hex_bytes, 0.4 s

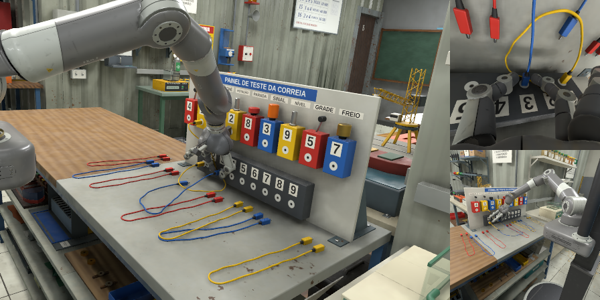R 9 400 1182, 9 91 40, -75 -20 63, 23, tips 0 -24 176, 30 123 159, 0 22 178, -30 124 158. Base. Camera 467, 2 27 96, 100 -9 0

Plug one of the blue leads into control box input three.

7FA77E686800800800D868008207FC8008008008007E48008008107F0800800800
